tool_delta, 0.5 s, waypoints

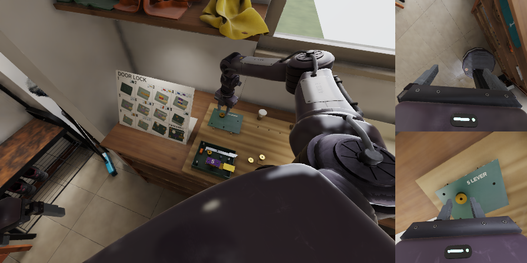R 145 621 565, 0 100 0, 74 0 -67, 43. L -408 433 12, 0 100 0, 86 0 50, 110. Base. Head -30 56. Camera 697, 0 83 56, 100 0 0

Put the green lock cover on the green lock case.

R499500530500500500500 B500500500 E500500
